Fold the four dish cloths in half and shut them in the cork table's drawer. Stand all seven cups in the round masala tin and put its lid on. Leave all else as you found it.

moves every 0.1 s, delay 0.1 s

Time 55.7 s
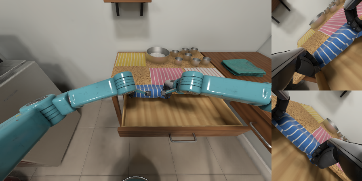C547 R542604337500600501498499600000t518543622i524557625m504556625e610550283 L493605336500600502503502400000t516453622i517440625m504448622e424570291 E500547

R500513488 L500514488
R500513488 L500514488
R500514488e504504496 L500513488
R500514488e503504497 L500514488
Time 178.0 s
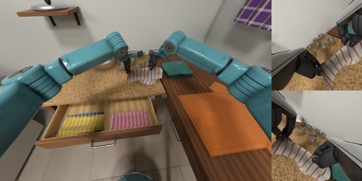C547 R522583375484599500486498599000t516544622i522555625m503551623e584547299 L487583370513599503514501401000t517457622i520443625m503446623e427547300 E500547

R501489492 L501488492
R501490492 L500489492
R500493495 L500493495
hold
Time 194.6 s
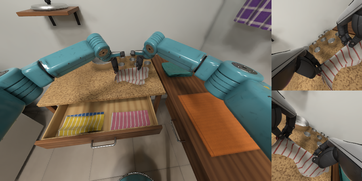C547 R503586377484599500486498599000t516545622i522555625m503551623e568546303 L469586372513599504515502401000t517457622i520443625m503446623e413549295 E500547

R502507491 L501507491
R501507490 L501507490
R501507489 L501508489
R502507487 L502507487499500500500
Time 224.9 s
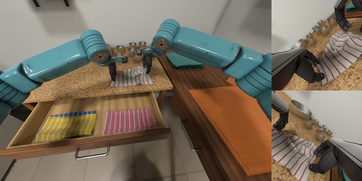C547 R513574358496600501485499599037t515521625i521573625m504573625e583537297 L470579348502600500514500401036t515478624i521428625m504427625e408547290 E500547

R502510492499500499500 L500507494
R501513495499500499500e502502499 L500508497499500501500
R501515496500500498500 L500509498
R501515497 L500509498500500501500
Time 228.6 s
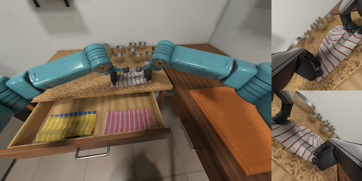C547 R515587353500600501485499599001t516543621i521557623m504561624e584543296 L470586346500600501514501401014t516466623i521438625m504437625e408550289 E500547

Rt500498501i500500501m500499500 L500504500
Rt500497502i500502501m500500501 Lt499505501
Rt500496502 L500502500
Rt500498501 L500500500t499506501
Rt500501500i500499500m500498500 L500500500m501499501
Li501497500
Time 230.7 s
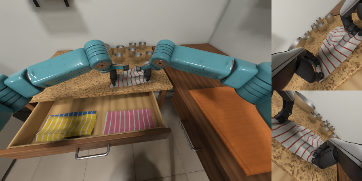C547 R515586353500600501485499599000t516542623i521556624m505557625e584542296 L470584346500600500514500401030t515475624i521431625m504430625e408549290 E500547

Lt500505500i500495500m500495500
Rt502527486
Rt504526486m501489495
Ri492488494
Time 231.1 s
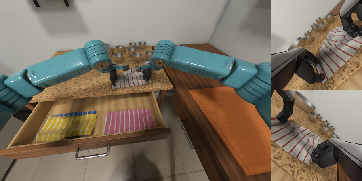C547 R514586353500600501485499599000t515545622i527551623m504556624e584542296 L470584346500600500514500401038t515480624i521427625m504426625e408549290 E500547

L500501500
R500501500i494486494 L499503500
Rt508525487i500483492 L499504500
L500505501
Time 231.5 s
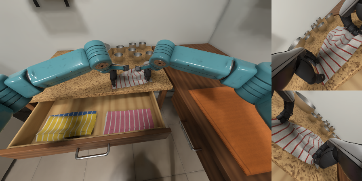C547 R514586353500600501485499599000t510545622i518553624m504557625e584542296 L470585346500600500514500401040t515481624i521426625m504425625e408550290 E500547

L501505501
L500505500
L500505500m500500501
hold
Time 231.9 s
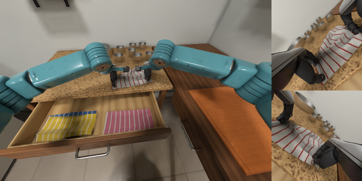C547 R514586353500600501485499599000t509544622i518553624m504557625e584542296 L470586346500600500515500401040t515481624i521426625m504425625e408550289 E500547

Li501499501
Li501498501
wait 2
Lt500499500i500499500m500501500
Lt500495500i500503500m500502500
Lt500497500i500502500
Lt500495500i500503500
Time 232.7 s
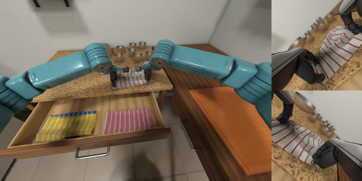C547 R514586353500600501485499599000t509544622i518553624m504557625e584542296 L469586347500600501515501401037t515479624i521427625m504427625e408551289 E500547

Lt500501500i500499500
Lt500499500i500501500
Lt501492498i500506499m500504499
Lt501485496i500510498m500506498
Lt500501500i500499500m500501500
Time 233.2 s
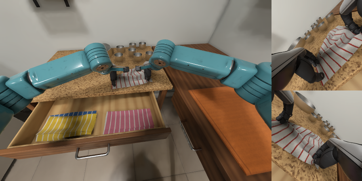C547 R514586353500600501485499599000t509544622i518553624m504557625e584542296 L469586347500600501515501401029t516473623i521430625m504429625e408551289 E500547

Li500498501m500499501
Lt499508503
Lt500502501i500499501
Lt500493499i500504500m500502500
Lt501489497i500507498m500504499
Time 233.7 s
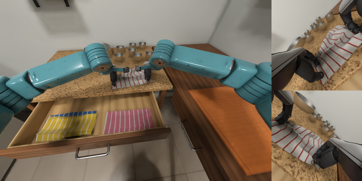C547 R514586353500600501485499599000t509544622i518553624m504557625e584542296 L470586346500600500515500401026t515472624i521432625m504431625e408551289 E500547

Lt501490498i500506499
Li500506499m500503500
Lt499508502i500496501m500499501
Lt499507502i500498501
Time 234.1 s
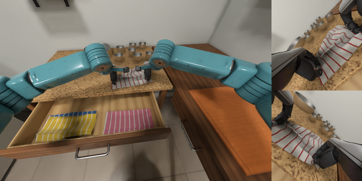C547 R514586353500600501485499599000t509544622i518553624m504557625e584542296 L470586346500600500515500401013t516463622i521436624m504434624e408551289 E500547

Lt499501501i500501500m500501500
Lt501491498i500506499m500503500
Lt501484495i500511497m500506499
Lt502481493i500514496m501507498
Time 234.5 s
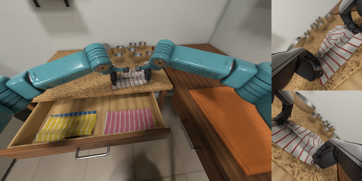C547 R514586353500600501485499599000t509544622i518553624m504557625e584542296 L470586346500600500515500401016t516466623i521436625m504434625e408551289 E500547

Lt501487495i500509497
Lt500495499i500504499
Lt499516505i500493503m500498502
Li500492503m499497503
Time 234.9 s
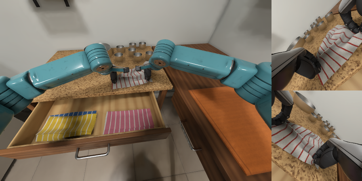C547 R514586353500600501485499599000t509544622i518553624m504557625e584542296 L470587346500600500514500401000t516454619i521444623m505440623e408551289 E500547

Li500491503m499496503
Li500491503
L500503501500500500500t500505501
Lt500504501i500492502m500496502
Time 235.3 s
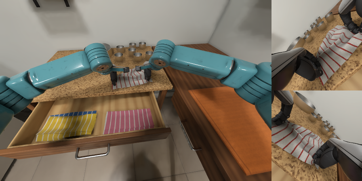C547 R514586353500600501485499599000t509544622i518553624m504557625e584542296 L470586346500600500514500401013t515467624i521440625m504439625e408551289 E500547

L500502501t500507501i500489502m500492502
L500500500t500507501i501488501
L500497500t500508501i501487501m500490501
L501495500t500505500i501489500m500491501
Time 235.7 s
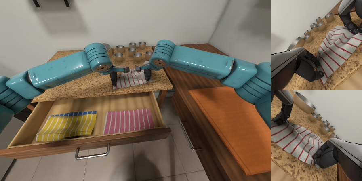C547 R514586353500600501485499599000t509544622i518553624m504557625e584542296 L470586346500600500514500401024t515473625i521434626m504435626e408551289 E500547

L501495499t500502500i500495500m500495500
L501497498501500500500t500501499i500502499m500500499
L501499498502500499500t500502499i500503499m500500498
L501500498502500499500t500502500m500500499
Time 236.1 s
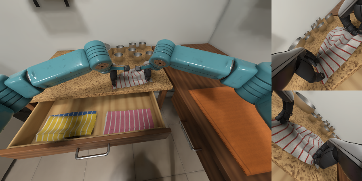C547 R514586353500600501485499599000t509544622i518553624m504557625e584542296 L470584345500600501514501401036t515477625i521425626m504427626e408550289 E500547

L501500498t500504500i500499500m500497500
L502500498501500499500m500498500
L502501499
L501503500501500500500
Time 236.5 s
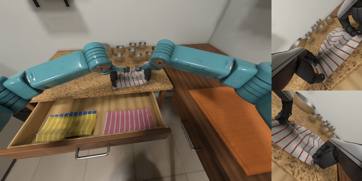C547 R514586353500600501485499599000t509544622i518553624m504557625e584542296 L471584344502600503514503401040t515481624i522426625m504426625e407551289 E500547

L500505500
L500505500
L500505500
L500505500
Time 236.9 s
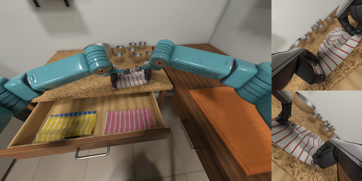C547 R514586353500600501485499599000t509544622i518553624m504557625e584542296 L471585344501600504514504401041t515481624i522426626m504426625e407551289 E500547

L500505500
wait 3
Lt501498500i500502500
L500505500501500500500t501493499i499505499m500502499
Lt501486498i499509498m500504499
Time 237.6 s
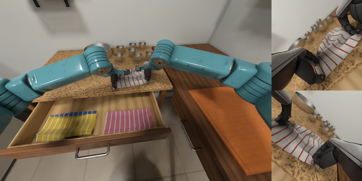C547 R514586353500600501485499599000t509544622i518553624m504557625e584542296 L471586344502600504514503401040t515481624i522426626m504426625e407552289 E500547

L500505501501500500500t502478495i499513497m500507498
L499504501502500501500t503472492i500515496m500508498
L499504501t503479495i500510498m500507499
L500502501502500500500t501493499i500504500
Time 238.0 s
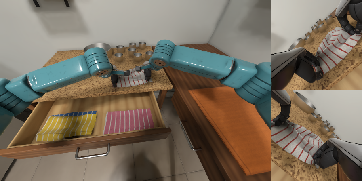C547 R514586353500600501485499599000t509544622i518553624m504557625e584542296 L471587344501600505514505401013t516464621i521440623m504432623e407552289 E500547

Lt500502502i500500501m500503501
L500501500501500500500t499504503i500500501
Lt499505503i500499501
L500502499501500500500t499506502i500498501m500501501
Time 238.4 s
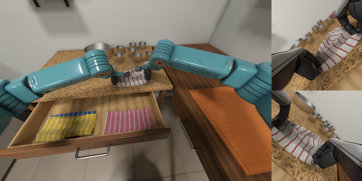C547 R514586353500600501485499599000t509544622i518553624m504557625e584542296 L471587344501600507514507401005t517459620i521442623m504436624e407553288 E500547

Lt499509502i500496501m500500501
Lt499511503i500494502m500499501
L500502500500500500500t499511503
Lt499512503m500499501
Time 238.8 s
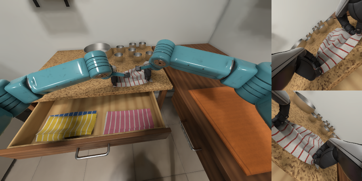C547 R514586353500600501485499599000t509544622i518553624m504557625e584542296 L471587344501600509514509401010t516462622i521438625m504436625e407553288 E500547

Lt499513503
Lt499514503
Lt499514503
Lt499509502i500501500
Lt500501500i500504499m500502499
Lt500496499i500507498m500503499
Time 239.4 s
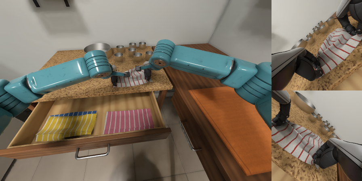C547 R514586353500600501485499599000t509544622i518553624m504557625e584542296 L471586345501600509514509401016t516466623i521436626m504435625e406553288 E500547

L501504499500500501500t501490497i500510497m500505498
Lt502484495i500512496m500506498
L500503501500500500500
Lt501490497m500504499
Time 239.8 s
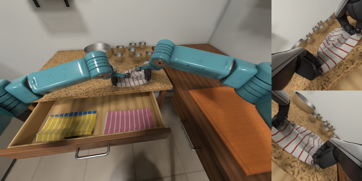C547 R514586353500600501485499599000t509544622i518553624m504557625e584542296 L471587344500600509514509401002t516459621i521445623m504440624e407553288 E500547

Lt500493498i499504499m500502500
Lt500494498
hold
Lt501493498i500506498m500501500
Lt501490497i500508498m500502500
Lt502487494i500510496m500503499
Lt502481491i499515494m501505498
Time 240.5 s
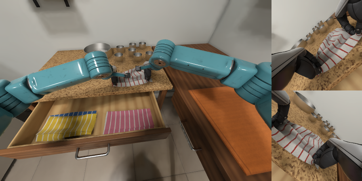C547 R514586353500600501485499599000t509544622i518553624m504557625e584542296 L471587344501600509514509401000t516457622i521444624m504445623e407553288 E500547

Lt503478490i499517493m501506498
L500501501t503477489i499518492
Lt503476488i498518492m500506498
Lt502476488i496519492m500506498
Li492515493m500506497
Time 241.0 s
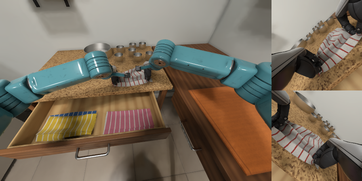C547 R514586353500600501485499599000t509544622i518553624m504557625e584542296 L471587345501600509514509401000t517455621i528447624m505447623e407553288 E500547

Li493516492m500506497
Lt505477488i498519491m500507497
hold
hold
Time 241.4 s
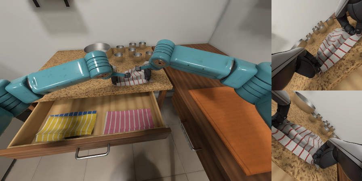C547 R514586353500600501485499599000t509544622i518553624m504557625e584542296 L471587345501600509514509401000t513454621i520446624m504447623e407553288 E500547

Lt506476488i499520491
R501501500
R501499500 L499500500
R501498501 L500498500499500500500t505475487i497520490m501508496
R500497501 L500497501499500499500
R500496500 L500495501499500499500
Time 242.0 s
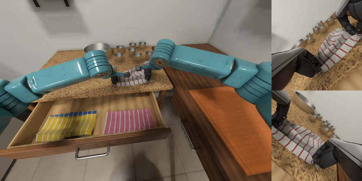C547 R514586353500600500485500599000t509544622i518553624m504557625e584542296 L471586344501600509514509401000t514454622i523447625m503447624e407552288 E500547

R500495500 L499495500i497521490
R500495500 L500495500499500500500
R500494500 L500494500499500499500
R500494499500500501500 L500493501498500499500
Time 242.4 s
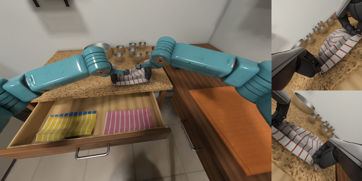C547 R514584353500600500485500599000t509544622i518552624m504557625e584541296 L471584345502600508514507401000t514454622i522447625m503448624e407551288 E500547

R501493499501500502500 L499493501t505474486
R501493499 L499493501498500499500e500492501
R500493499501500501500 L499492501
R500494499500500501500 L499493501499500499500
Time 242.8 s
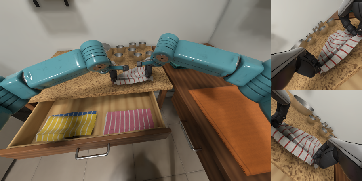C547 R515581353498600501485498599000t509544622i518552624m505557625e585540296 L471581345503600505514505401000t514454622i521447625m503448624e407549289 E500547

R500497500500500501500 L500497501499500500500
hold
hold
hold
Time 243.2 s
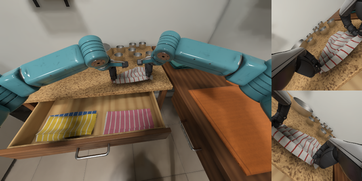C547 R514579353497600502485498599000t509544622i518552624m505557625e586540296 L471579345503600504514503401000t514454622i521447625m503448624e407548289 E500547

hold
hold
L500500499
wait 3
R500497500 L500497500
R500491499e498503497 L500491499e504503497
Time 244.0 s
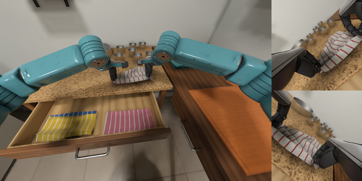C547 R514579353497600502485498599000t509544622i518552624m505557625e586540296 L471579345503600504514503401000t514454622i521447625m503448624e407548289 E500547

R500484499501500500500e495502494 L501484499501500500500e507501494
R500478499e493496492 L500478499e508495492
R501474499e492491492 L500474499e509490492
R501472500e492489492 L500473500e509487492
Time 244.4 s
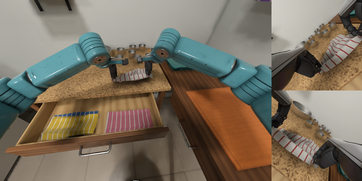C547 R514578356497600503485497599000t509544622i518552624m505557625e584546298 L471578348504600504514504401000t514454622i521447625m503448624e409554291 E500547

R500475500e492487492 L500476500e508485492
R500479500e493485492 L500479500e507485492
R500480500e493484492 L500479500e506484492
R500479500e493484492 L500479500e506483492
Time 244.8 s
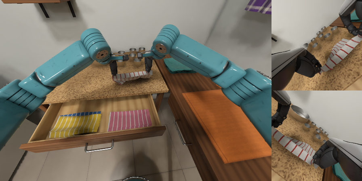C547 R514577361497600502485497599000t509544622i518552624m505557625e581550299 L470577353503600504514504401000t514454622i521447625m503448624e413557293 E500547

R500479500e493484492 L500479500e506483492
R500480500e493484492 L500479500e506484492
R500480500e492484493 L500479500e507484493
R500480501e492484493 L500480500e507484493
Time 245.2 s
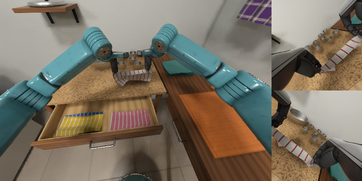C547 R514577366497600502485497599000t509544622i518552624m505557625e577553301 L471577358503600504514504401000t514454622i521447625m503448624e416560294 E500547

R500481501e492484493 L500481501e507484493
R500481500e492485493 L500482501e508485493
R500482500e491486493 L500482501e508486493
R500484500e490487493 L500484500e509487492
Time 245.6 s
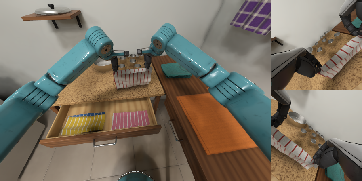C547 R514578371497600502485497599000t509544622i518552624m505557625e574555302 L470578363503600504514504401000t514454622i521447625m503448624e419562296 E500547

R500489501e490489492 L500488500e509489491
R499495501499500500500e491497495 Le508497494
R500500501e495502498 L500500501
Re498504500 L500502502499500500500
